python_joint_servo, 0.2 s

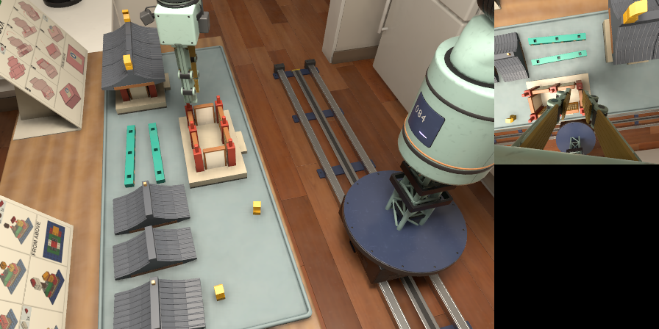R joints 10 39 104 0 37 7, 783 -130 165, 0 0 -100, -29 -96 0, 32. Torso joints 151. Camera 820 652 771, -15 -63 -76, -97 23 0
arm.servo_j([0.170, 0.685, 1.816, -0.001, 0.638, 0.121])
arm.gripper.move(0.032)
torso.move(0.151)

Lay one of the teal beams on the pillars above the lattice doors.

arm.servo_j([0.150, 0.712, 1.750, -0.002, 0.678, 0.421])
arm.gripper.move(0.046)
